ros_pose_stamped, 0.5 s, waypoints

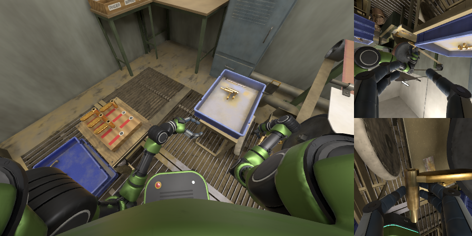R 369 -616 518, -15 -30 -94, -69 -65 32, 21, tips 0 -20 144, 12 19 146, -12 17 146. L 391 -146 693, -6 -93 -35, 100 -5 -3, 52, tips 0 35 146, 12 -34 146, -12 -34 147. Base. Head -4 58. Camera 101 -7 1284, 53 -4 -85, -7 -100 0
right_pose: {position: {x: 0.3686, y: -0.6165, z: 0.5176}, orientation: {x: 0.909, y: -0.382, z: -0.013, w: 0.168}}
right_gripper: {position: 0.0211}
right_thumb: {thumb_x: 0.0000, thumb_y: -0.0202, thumb_z: 0.1445}
right_index: {index_x: 0.0115, index_y: 0.0185, index_z: 0.1463}
right_middle: {middle_x: -0.0115, middle_y: 0.0175, middle_z: 0.1459}
left_pose: {position: {x: 0.3910, y: -0.1458, z: 0.6928}, orientation: {x: 0.588, y: 0.575, z: -0.422, w: 0.383}}
left_gripper: {position: 0.0515}
left_thumb: {thumb_x: 0.0000, thumb_y: 0.0348, thumb_z: 0.1455}
left_index: {index_x: 0.0115, index_y: -0.0337, index_z: 0.1463}
left_middle: {middle_x: -0.0115, middle_y: -0.0339, middle_z: 0.1468}
base: {forward: 0.0000, left: 0.0000, turn_left: 0.000}
head: {pan: -0.070, tilt: 1.012}

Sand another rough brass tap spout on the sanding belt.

right_pose: {position: {x: 0.2741, y: -0.5375, z: 0.5210}, orientation: {x: 0.924, y: -0.324, z: 0.140, w: 0.147}}
right_gripper: {position: 0.0060}
right_thumb: {thumb_x: 0.0000, thumb_y: -0.0067, thumb_z: 0.1401}
right_index: {index_x: 0.0115, index_y: 0.0058, index_z: 0.1414}
right_middle: {middle_x: -0.0115, middle_y: 0.0058, middle_z: 0.1411}
left_pose: {position: {x: 0.3909, y: -0.1457, z: 0.6929}, orientation: {x: 0.588, y: 0.575, z: -0.421, w: 0.383}}
left_gripper: {position: 0.0518}
left_thumb: {thumb_x: 0.0000, thumb_y: 0.0351, thumb_z: 0.1455}
left_index: {index_x: 0.0115, index_y: -0.0338, index_z: 0.1462}
left_middle: {middle_x: -0.0115, middle_y: -0.0341, middle_z: 0.1468}
base: {forward: 0.0001, left: 0.0000, turn_left: 0.000}
head: {pan: -0.071, tilt: 1.012}
